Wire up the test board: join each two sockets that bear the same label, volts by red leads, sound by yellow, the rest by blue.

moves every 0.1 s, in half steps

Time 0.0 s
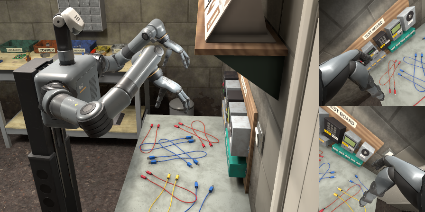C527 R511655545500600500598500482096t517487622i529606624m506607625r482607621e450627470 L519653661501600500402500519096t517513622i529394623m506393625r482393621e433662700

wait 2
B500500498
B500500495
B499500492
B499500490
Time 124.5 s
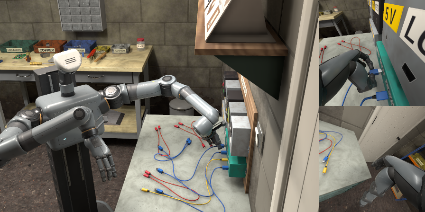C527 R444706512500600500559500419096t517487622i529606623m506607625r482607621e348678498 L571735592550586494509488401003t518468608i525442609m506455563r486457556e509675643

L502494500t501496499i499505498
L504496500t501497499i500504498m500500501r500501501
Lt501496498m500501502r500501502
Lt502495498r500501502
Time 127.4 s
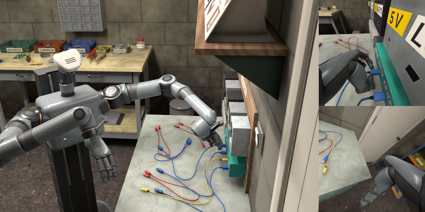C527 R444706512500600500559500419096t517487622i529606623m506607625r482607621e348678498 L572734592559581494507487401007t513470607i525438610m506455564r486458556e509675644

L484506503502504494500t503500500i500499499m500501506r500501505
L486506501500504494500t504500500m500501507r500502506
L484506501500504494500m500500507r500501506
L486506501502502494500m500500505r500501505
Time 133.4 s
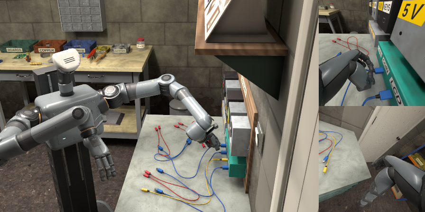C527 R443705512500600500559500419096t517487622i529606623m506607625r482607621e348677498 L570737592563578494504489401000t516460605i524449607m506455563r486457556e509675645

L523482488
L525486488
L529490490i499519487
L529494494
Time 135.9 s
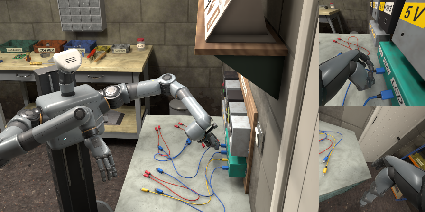C527 R444706512500600500559500419096t517487622i529606623m506607625r482607621e348677498 L569736592563577493504488401000t516460606i524449608m506455563r486457556e508674646

hold
hold
hold
L494498498t504486491i499516488m500500501r500500501
L496498500t503497497i500504495m500501505r500501505
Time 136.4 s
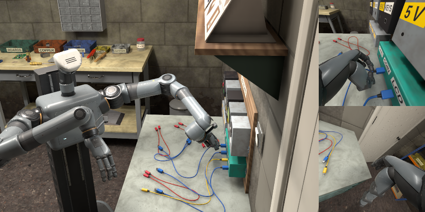C527 R444706512500600500559500419096t517487622i529606623m506607625r482607621e348677498 L569736592563578493504488401000t516460606i524449609m506455564r486457557e508674646

L498500500500500500500t501509501i501490500m500499507
Lt501514503i501485501m500501509r500503507
L498500500t501516504i501484501m500501507r500502507
Lt501509501i501491500r500501505
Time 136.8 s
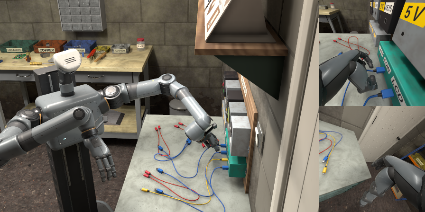C527 R444706512500600500559500419096t517487622i529606623m506607625r482607621e348677498 L569736592563578493504488401013t517474609i526433609m506456574r487460565e508674646

Lt500502499i500498500
hold
hold
hold
L480480503t500498500i500503500
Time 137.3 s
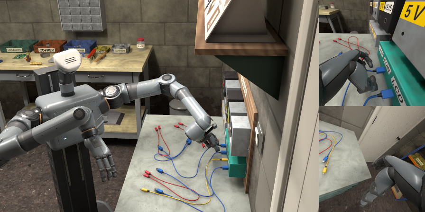C527 R444706512500600500559500419096t517487622i529606623m506607625r482607621e348677498 L569736592563578493504488401013t517475607i526433609m506456575r487460567e508674646

L459464509496498502500i500502499
L444466526479490509500t501494498i500506497m500500498r500500498
L437478544461482517500t500500499i500501500m500499500r500499500
L436492559451470518500t500497499i500504499m500500499r500500499
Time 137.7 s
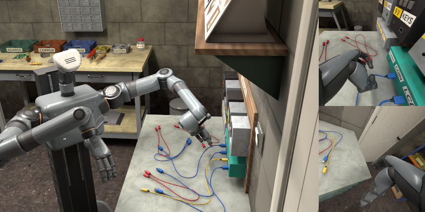C527 R444706512500600500559500419096t517487622i529606623m506607625r482607621e348677498 L560731596560579488509478403007t518471607i525437607m506456574r487460566e504669658

L435506569453460517500t499501501i500498501m500500501r500500501
L435522571467448516500t500500501i500501500
L433532567483440517500t500501501i500498501
L440536558503436520500
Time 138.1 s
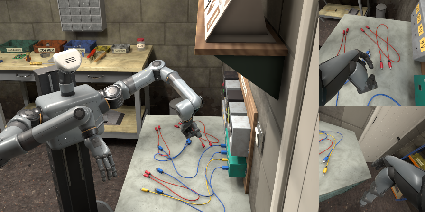C527 R444706512500600500559500420096t517487622i529606623m506607625r482607621e348677498 L543734612556582486548455425008t517471607i525438608m506456574r487460566e495664673

L450534549516438525500
L461532539526442532500
L467528534530446534500
L476520530531452538500
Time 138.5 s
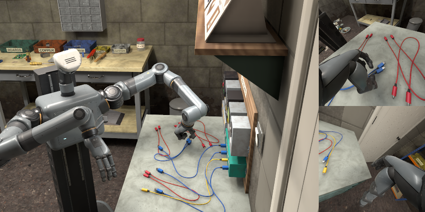C527 R444706512500600500559500419096t517487622i529606623m506607625r482607621e348677498 L534741623535591521583480448008t517471607i525436608m506456575r487460566e500668668

L486514525529458538500
L507528515518472525500e525528458
L524540504507488509500
L520526499502498502500
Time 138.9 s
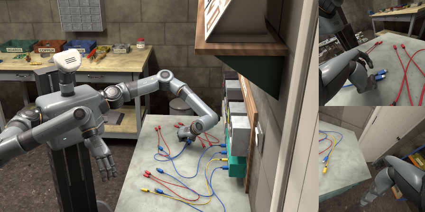C527 R444706512500600500559500419096t517487622i529606623m506607625r482607621e348678498 L534747627511591539594503467008t517471607i525436608m506456575r487460566e505674659

hold
L500500500500500498500
hold
hold
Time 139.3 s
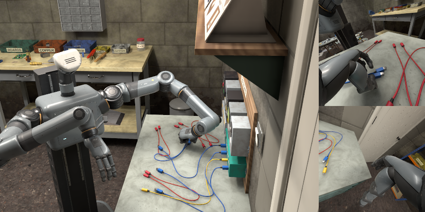C527 R444706512500600500559500419096t517487622i529606623m506607625r482607621e348678498 L535748627511591540594503467008t517471607i525436608m506456575r487460566e505675659

L504504500496498494500
L508510503493496487500
L510512503491496483500
L508510503493498483500
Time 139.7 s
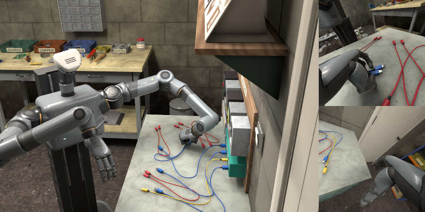C527 R444706512500600500559500419096t517487622i529606623m506607625r482607621e348678498 L536750627518591536595494469008t517471607i525436608m506456575r487460566e504674661

L504506502495498490500
hold
L502500500500500500500
hold
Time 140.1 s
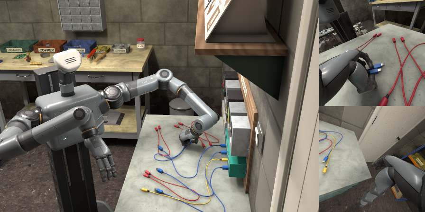C527 R444706512500600500559500419096t517487622i529606623m506607625r482607621e348678498 L537751627521591535595489470008t517471607i525436608m506456575r487460566e504673662

hold
L498500500
L498504498
L498508498500498500500
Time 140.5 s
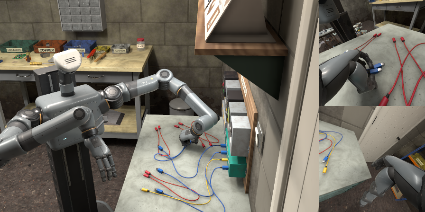C527 R444706512500600500559500419096t517487622i529606623m506607625r482607621e348678498 L537752627521591535595489470008t517471607i525436608m506456575r487460566e504674662

L498510500
L500500500i500499501
hold
hold
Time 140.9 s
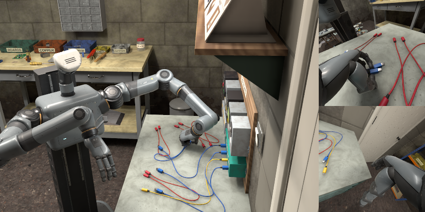C527 R444706512500600500559500419096t517487622i529606623m506607625r482607621e348678498 L537752627521591535595490471008t517471607i525437608m506456575r487460566e504674662

hold
Li500499501
hold
Li500498501
L506502498
L512506495
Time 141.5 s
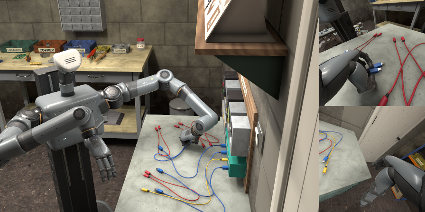C527 R444706512500600500559500419096t517487622i529606623m506607625r482607621e348678498 L538752626521591535595490471009t517472607i526435609m506456575r487460566e504674661

L517508491i500499501
L521510491500502500500
L523514492i500500502
L523516492
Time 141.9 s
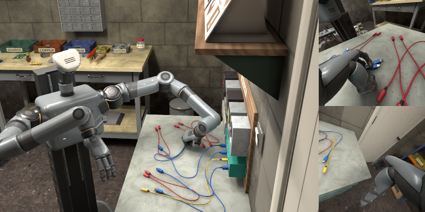C527 R443706512500600500559500419096t517487622i529606623m506607625r482607621e348678498 L541752625520591535595490470010t517472607i526434608m506456575r487460566e505676658

L516516495i500501502
L508516499
hold
L502514502i500498504
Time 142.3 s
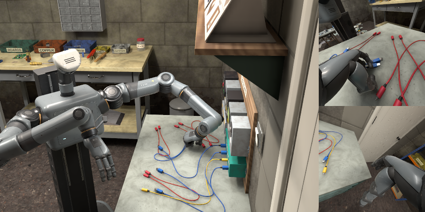C527 R443706512500600500559500419096t517487622i529606623m506607625r482607621e348678498 L542752624520591535595491470008t517472607i525438607m506456575r487460566e506676657

hold
Li500497504
Li500495504
hold
L504508502i500494504
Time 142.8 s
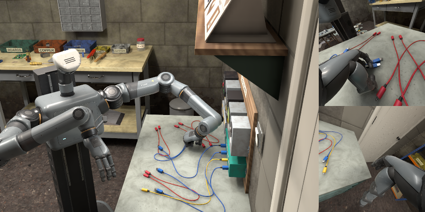C527 R443706512500600500559500419096t517487622i529606623m506607625r482607621e348678498 L542752624520591535595490470007t517471607i525439608m506456575r487460566e506676657

L504500502
L499498516500496498500i501494504
L489500535500492498500
L483504547498490498500i500497501
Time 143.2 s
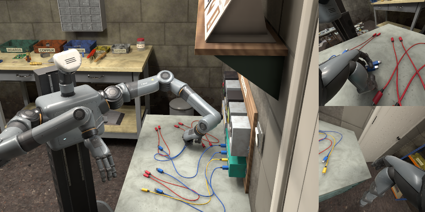C527 R444706512500600500559500419096t517487622i529606623m506607625r482607621e348678498 L540751628520591536596490473009t517471607i526435611m506456575r487460566e505675660

L482504549498490498500
L482504549500490500500
L485506547500488500500i500498501
L489512535
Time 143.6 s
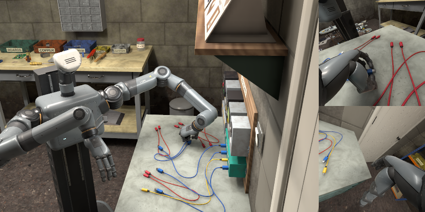C527 R444706512500600500559500419096t517487622i529606623m506607625r482607621e348678498 L537751638518591537598489481010t517472607i526434610m506456575r487460566e501671668

L495518518i500498501
L498512504i500501498
Li500503498
hold
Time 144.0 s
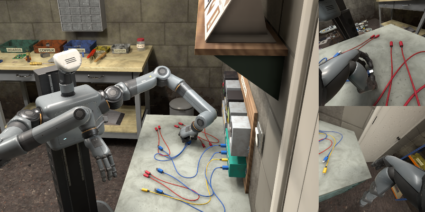C527 R444706512500600500559500419096t517487622i529606623m506607625r482607621e348678498 L537754639518591537598489481009t517472607i526435609m506456575r487460566e500671669

L500500500
hold
L500504500
L498506498
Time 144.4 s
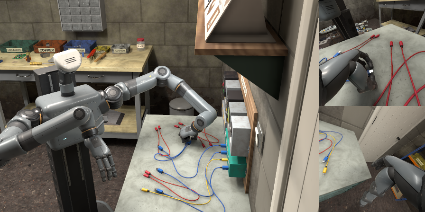C527 R444706512500600500559500419096t517487622i529606623m506607625r482607621e348678498 L537754639518591537598489481009t517472608i526436609m506456574r487460566e500671668

L500500500m500500501
hold
hold
L500500500
hold
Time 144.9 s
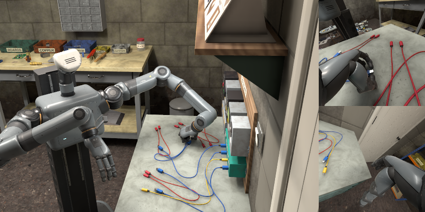C527 R444706512500600500559500419096t517487622i529606623m506607625r482607621e348678498 L537754639518591537598489481009t517471607i526436609m506456575r487460566e500671668

hold
Lt500499500i500503500
Lt500496500i500505500
Li500505500
Li500505500
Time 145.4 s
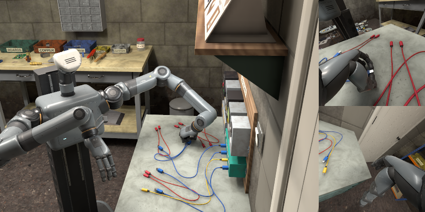C527 R444706512500600500559500419096t517487622i529606623m506607625r482607621e348678498 L537754639518591537598489481003t517468608i525441609m506456575r487460566e500671668

Lt500498500i500505500
Lt500498500i500505500
Lt500497500i500506500
Lt500499499i500502498
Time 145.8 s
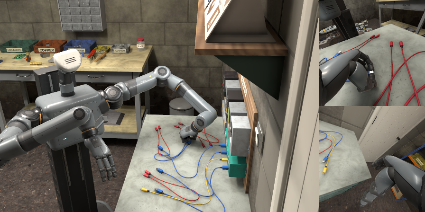C527 R444706512500600500559500419096t517487622i529606623m506607625r482607621e348678498 L537754639518591537598489481000t517467608i525446610m506456575r487460566e500671668

Lt501493496i499507495m500500498r500500498
Lt502486492i499512490m500500497r500500497
Lt503483491i499515489m500500497
Lt502488494i499512492m500500497r500500497
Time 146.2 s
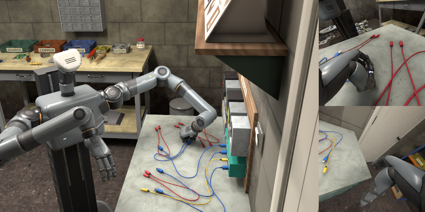C527 R444706512500600500559500419096t517487622i529606623m506607625r482607621e348678498 L537754639518591537598489481000t517465607i525447608m506456572r487460564e500671668

Lt502491496i499509495m500500497r500500497
Lt502492497i499508496m500500497r500500497
Lm500500497r500500497
Lm500500497
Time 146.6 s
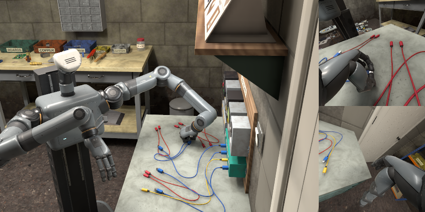C527 R444706512500600500559500419096t517487622i529606623m506607625r482607621e348678498 L537754639518591537598489481000t516465607i524447609m506456568r487460560e500671668

Li499508495m500500497r500499497
hold
Lm500500497
L500498500m500499498r500499499
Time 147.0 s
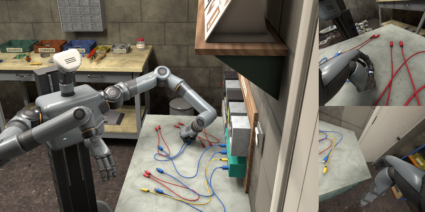C527 R444706512500600500559500419096t517487622i529606623m506607625r482607621e348678498 L537754639518591537598489481000t516465607i524447609m506456564r487459557e500671668

L494496502
L484494505
L471494508
L461494509500498502500
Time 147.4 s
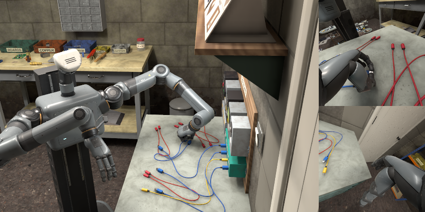C527 R444706512500600500559500419096t517487622i529606623m506607625r482607621e348678498 L532753641518591537598489481000t516465607i524447609m506455564r487458557e499669671

L461500509
L467506508
L480506505
hold
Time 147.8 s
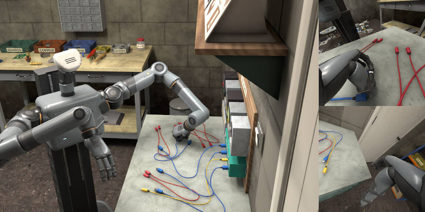C527 R444706512500600500559500419096t517487622i529606623m506607625r482607621e348678498 L527753642517591537598489482000t516465607i524447609m506455564r487458557e496667673

hold
hold
Lt502495498i500505497
Lt500499500i500501500
Lt500501500i500499500
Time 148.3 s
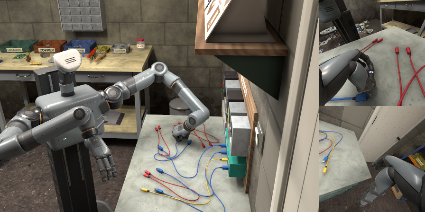C527 R444706512500600500559500419096t517487622i529606623m506607625r482607621e348678498 L526753642517591537598490482000t517465607i524447609m506455564r487458557e496667673

Lt500502500i500498500
Lt500503500i500497500
Lt500503500i500497500
Lt500507500i501491500m500501504r500501503
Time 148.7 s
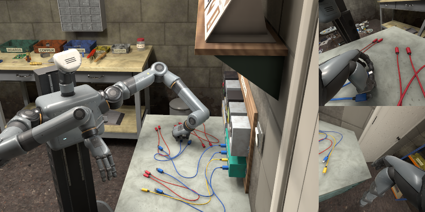C527 R444706512500600500559500419096t517487622i529606623m506607625r482607621e348678498 L526753642517591537598490482003t516469607i525443609m506455564r487458557e496667673

Lm500500506r500501505
Lt501503500m500500506r500501505
Lt501499501m500500506r500501506
L500498500m500501505r500501505
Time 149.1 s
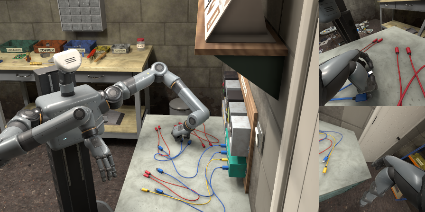C527 R444706512500600500559500419096t517487622i529606623m506607625r482607621e348678498 L526753642517591537598490482010t517473607i526436609m506456571r487459563e496667673

L500496500t500499500
L500490500m500500502
L500480500r500500501
L505476490500504500500
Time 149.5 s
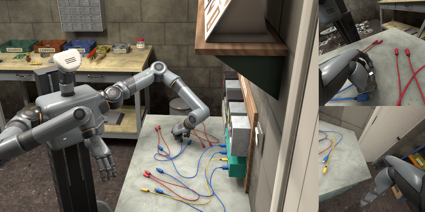C527 R444706512500600500559500419096t517487622i529606623m506607625r482607621e348678498 L527751642517591537598490482009t517472608i526436609m506456575r487460566e495667674

L514486471500510500500
L523494456500514500500
L528498450500514500500
L526498450500516500500
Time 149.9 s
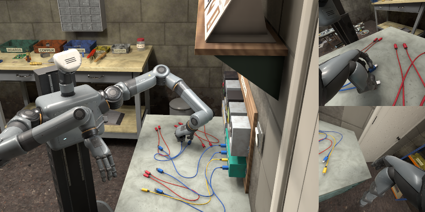C527 R444706512500600500559500419096t517487622i529606623m506607625r482607621e348678498 L532749632520592535595490472009t517472607i526436609m506456575r487460567e499670669

L526498450500516498500
L519498461500512498500
L509498481
hold
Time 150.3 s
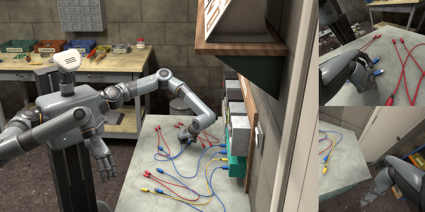C527 R444706512500600500559500419096t517487622i529606623m506607625r482607621e348678498 L535748625523591534593489465009t517472607i526436609m506456575r487460567e503673663

hold
hold
hold
L500502500
L500504502500498500500
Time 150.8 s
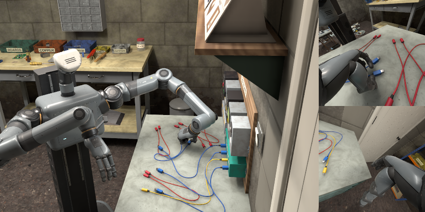C527 R444706512500600500559500419096t517487622i529606623m506607625r482607621e348678498 L535748626523591534593489465009t517472607i526436609m506456575r487460567e503673663

L502508506500494500500
L501508508500492500500
L502508506500494502500
L502510506500494502500
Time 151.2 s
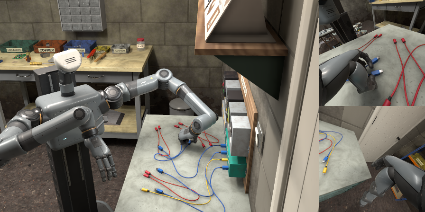C527 R444706512500600500559500419096t517487622i529606623m506607625r482607621e348678498 L535750627521591535595489470009t517472607i526436609m506456575r487460567e503674663

L500510506500492500500
L500508506
L500508502500498500500
L500510500
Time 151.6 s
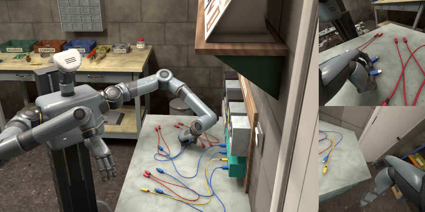C527 R444706512500600500559500419096t517487622i529606623m506607625r482607621e348678498 L535752628520591535596490473009t517472607i526436609m506456575r487460567e503674663

L500510500
L500508500
L500508500
L500510502
